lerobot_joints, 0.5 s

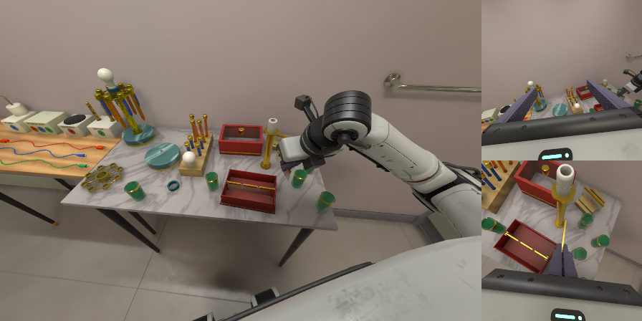R joints 44 53 -34 137 -124 111 63, 420 -254 113, 43 -4 -90, -9 -100 1, 2. L joints 61 59 14 131 -86 92 25, 391 246 480, 81 -53 -25, -55 -83 -1, 128. Torso joints 266. Base. Head -17 46. Camera 147 -24 477, 67 -21 -72, -30 -96 0
{"right_j1.pos": 43.6, "right_j2.pos": 52.6, "right_j3.pos": -33.7, "right_j4.pos": 137.4, "right_j5.pos": -123.9, "right_j6.pos": 110.5, "right_j7.pos": 62.9, "right_grip.pos": 1, "left_j1.pos": 61.2, "left_j2.pos": 59.2, "left_j3.pos": 13.9, "left_j4.pos": 130.9, "left_j5.pos": -85.8, "left_j6.pos": 91.9, "left_j7.pos": 24.8, "left_grip.pos": 100, "t1.pos": 266.2, "forward.pos": 0.0, "left.pos": 0.0, "turn_left.pos": 0.0, "pan.pos": -17.2, "tilt.pos": 45.8}

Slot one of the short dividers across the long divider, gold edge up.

{"right_j1.pos": 73.5, "right_j2.pos": 37.7, "right_j3.pos": -71.1, "right_j4.pos": 133.7, "right_j5.pos": -117.5, "right_j6.pos": 115.1, "right_j7.pos": 109.7, "right_grip.pos": 0, "left_j1.pos": 61.2, "left_j2.pos": 59.3, "left_j3.pos": 13.8, "left_j4.pos": 130.8, "left_j5.pos": -85.7, "left_j6.pos": 91.8, "left_j7.pos": 24.8, "left_grip.pos": 100, "t1.pos": 266.1, "forward.pos": 0.0, "left.pos": 0.0, "turn_left.pos": 0.0, "pan.pos": -17.2, "tilt.pos": 45.8}
